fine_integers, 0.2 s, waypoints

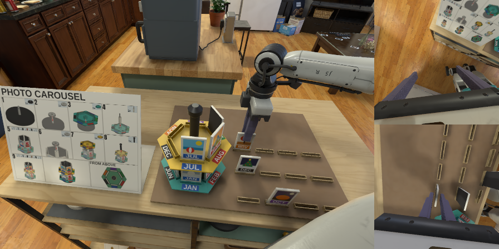R 435 -399 898, 0 0 -100, -84 54 0, 22. L 403 362 1175, 0 0 -100, 0 -100 0, 128. Base. Head -26 44. Camera 144 -36 1349, 65 -32 -69, -44 -90 0
43544,-39944,89756,15132,-27512,5,2204,40266,36226,117540,-31412,3,3,12800,0,0,0,-4545,7670

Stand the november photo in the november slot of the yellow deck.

43537,-39941,89219,15140,-27521,6,4,40261,36241,117539,-31414,2,0,12800,-18,0,1,-4547,7670
